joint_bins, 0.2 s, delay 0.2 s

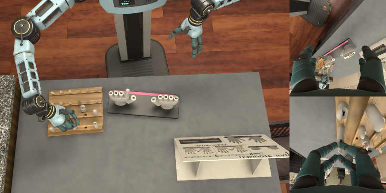R joints 77 61 -85 68 -64 70 2, 565 -350 118, 17 49 -86, -99 9 -15, 0, tips 18 -7 130, 19 9 130, -19 4 130, -19 -5 130. L joints 107 72 -83 139 107 -86 -76, 344 173 276, 15 -22 -96, 81 58 0, 112, tips 19 66 131, 19 -66 131, -19 -66 131, -19 66 131. Torso joints 718. Base. Camera 994 -103 1445, -35 6 -93, 16 99 0

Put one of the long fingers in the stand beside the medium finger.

132 129 130 129 127 133 131 0 128 128 128 128 128 128 128 128 128 128 128 128 128 128 128 128 128 128 128 255 128 128 128 128 128 128 128 128 128 128 128 128 128 128 128 128
